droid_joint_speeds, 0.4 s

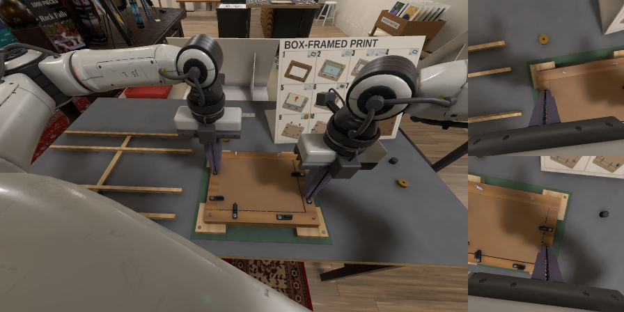R joints 112 19 -109 105 -72 74 54, 397 -40 52, 0 0 -100, 44 -90 0, 3. L joints 87 53 -80 124 -87 97 94, 369 200 52, 0 -1 -100, 39 -92 0, 3. Torso joints 305. Base. Camera 139 34 420, 58 28 -77, 44 -90 0

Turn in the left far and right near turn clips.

[-0.10, -0.02, 0.13, 0.05, -0.08, 0.09, -1.66, 1.00, 0.03, -0.11, -0.04, -0.02, 0.01, 0.00, -1.69, 1.00, 0.001, 0.000, 0.000, 0.000]
